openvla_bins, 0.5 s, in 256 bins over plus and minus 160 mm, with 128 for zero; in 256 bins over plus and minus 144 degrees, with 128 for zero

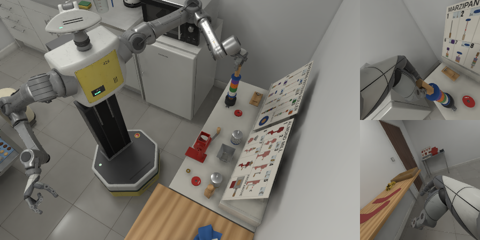R -608 380 1109, 74 67 12, -51 66 -55, 48, tips 11 7 134, 16 95 136, 7 47 80, -11 44 71. L 336 -303 1381, 1 58 81, -66 62 -43, 11, tips 15 -30 134, 17 -66 135, 7 -48 68, -11 -47 60. Base. Camera 2064, -1 -58 -81

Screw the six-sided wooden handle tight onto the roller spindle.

128 128 128 128 128 128 118 128 128 128 128 128 128 128 128 128 128 128 128 128 131 132 128 129 130 0 128 128 128 128 128 128 128 128 128 128 128 128 128 128 128
